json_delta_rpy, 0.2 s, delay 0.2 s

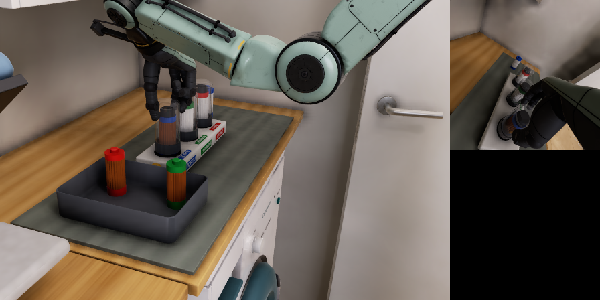R 668 58 153, 0 0 -100, 14 -99 0, 56, tips 20 18 149, 31 93 150, 9 93 150, -13 48 79. Camera -35 692 474, 59 -70 -41, -75 -66 4

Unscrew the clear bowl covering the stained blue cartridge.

{"arm": {"grip": 0.30, "thumb": {"thumb_x": 1.1, "thumb_y": 26.7, "thumb_z": -4.9}, "index": {"index_x": -1.0, "index_y": -12.0, "index_z": -2.0}, "middle": {"middle_x": -1.0, "middle_y": -11.8, "middle_z": -4.0}, "ring": {"ring_x": 0.0, "ring_y": 0.0, "ring_z": -4.1}}}
